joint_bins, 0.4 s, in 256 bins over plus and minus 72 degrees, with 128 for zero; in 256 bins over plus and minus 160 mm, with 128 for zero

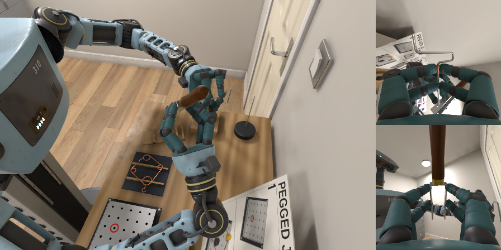R joints 30 22 -24 88 -22 77 -161, 448 -67 363, -25 75 61, 91 39 -10, 24, tips 18 -20 130, 19 20 130, -19 20 130, -19 -20 130. L joints 53 47 -59 110 -38 13 -67, 530 -7 323, 39 -91 10, 4 13 99, 0, tips 19 8 109, 19 -9 108, -19 -8 108, -19 8 109. Torso joints 704. Base. Camera 457 -400 699, 1 65 -76, 100 0 1

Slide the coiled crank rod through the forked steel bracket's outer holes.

128 128 128 128 128 128 128 22 128 128 128 128 128 128 128 128 128 128 128 128 128 128 128 129 128 127 128 1 128 128 128 128 128 128 128 128 128 128 128 128 128 128 128 128
